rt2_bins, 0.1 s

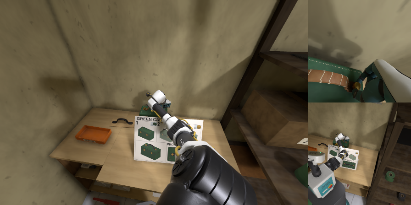R 406 -716 946, -1 0 -100, 8 -100 0, 6, tips 16 32 124, 15 61 125, 7 44 68, -10 40 60, -21 40 55. Base. Head -54 37. Camera 42 -78 1568, 46 -65 -60, -81 -58 0

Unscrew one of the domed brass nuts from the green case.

0 128 129 128 128 128 163 255 128 128 128 128 128 128 128 128 127 128 128 127 128 128 127 128 128 128 128 128
